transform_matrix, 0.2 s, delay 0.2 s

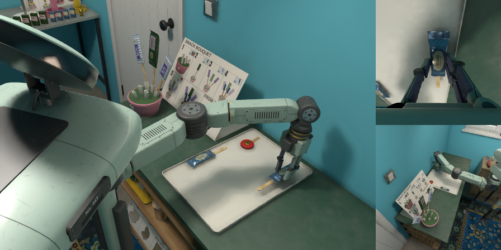R 630 -493 53, -15 10 -98, -58 -81 0, 35. Base. Camera -305 -457 923, 75 26 -61, 33 -94 0
matrix: 0.802 -0.580 -0.146 0.630 -0.570 -0.815 0.105 -0.493 -0.180 -0.001 -0.984 0.053; gripper: 0.035
base: 0.000 0.000 0.000

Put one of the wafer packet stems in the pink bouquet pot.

matrix: 0.814 -0.581 0.011 0.641 -0.581 -0.814 -0.008 -0.417 0.014 0.000 -1.000 0.110; gripper: 0.000
